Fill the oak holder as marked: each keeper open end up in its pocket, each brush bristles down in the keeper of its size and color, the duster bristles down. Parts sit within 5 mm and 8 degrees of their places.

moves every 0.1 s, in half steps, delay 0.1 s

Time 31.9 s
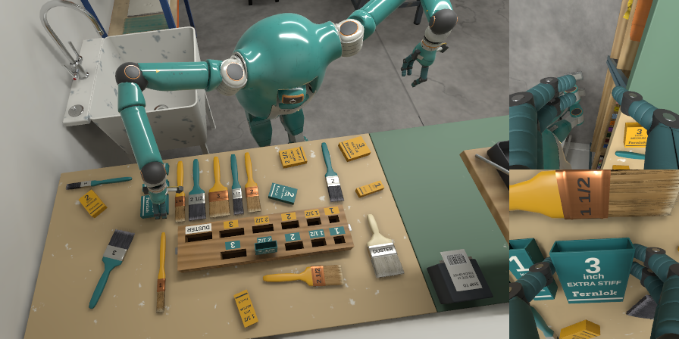C563 R401746347479598496515500401079t500451646i512547646m488546647e398659414 L640710453500600500521500402041t500529646i512471647m488471647e641659528

R516438484494436502500
R520448478490418506500e490492544
R522460478486412508500
R524470478484408510500
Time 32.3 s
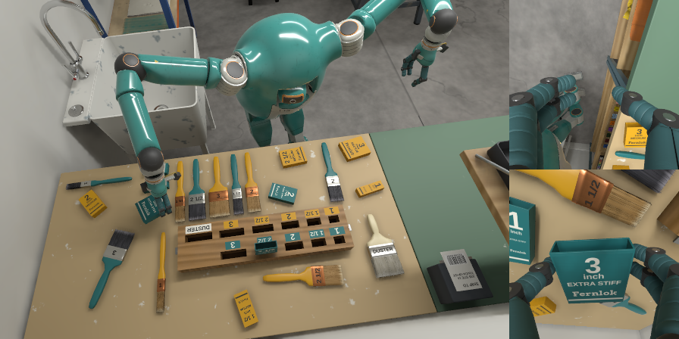C563 R405734343482596480560495420079t500451646i512547646m488546647e396656422 L640710453500600500521500402041t500529646i512471647m488471647e641659528

R524476478480406516500
R524478476478408520500e494502538
R526480476476410522500e494506532
R528482474472412526500e494506528
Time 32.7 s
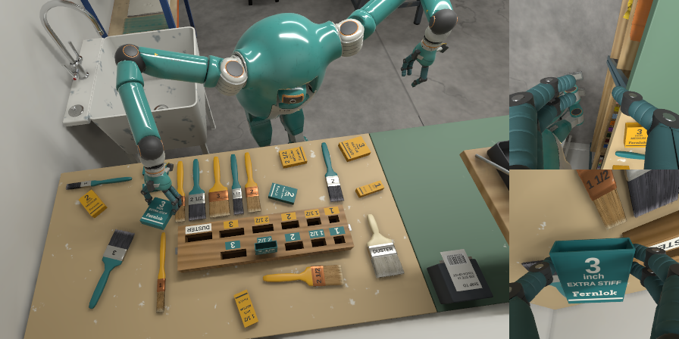C563 R411729337493590457597497478079t500451646i512547646m488546647e395655430 L640710453500600500521500402041t500529646i512471647m488471647e641659528

R530482472470414530500e494508522
R532482470468416536500e496510514
R536484468466420540500e496510508
R540482466464424542500e496510500
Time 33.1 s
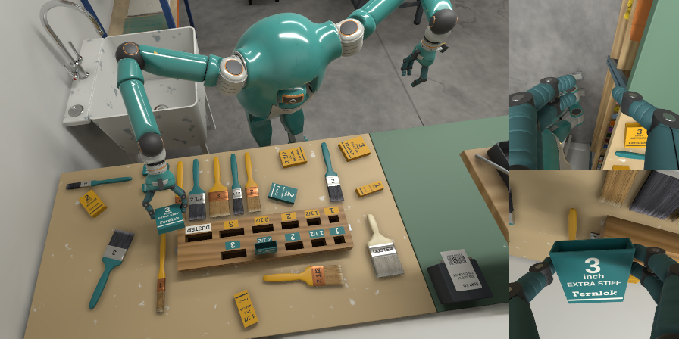C563 R418725330508578437590522539079t500451646i512547646m488546647e394657435 L640710453500600500521500402041t500529646i512471647m488471647e641658528

R542482466462424546500e498508492
R546484464458428550500e500504484
R548484462456434554500e500506476
R548486464458440556500e498512474
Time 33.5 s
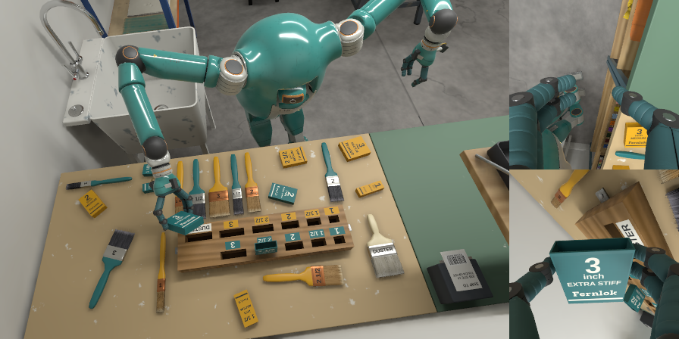C563 R427721322522562424544563564079t500451646i512547646m488546647e394658433 L640710453500600500521500402041t500529646i512471647m488471647e641659528

R550486464458446556500e496524472
R550488466458454556500e492538474
R550488468458458558500e492546474
R550488468458462562500
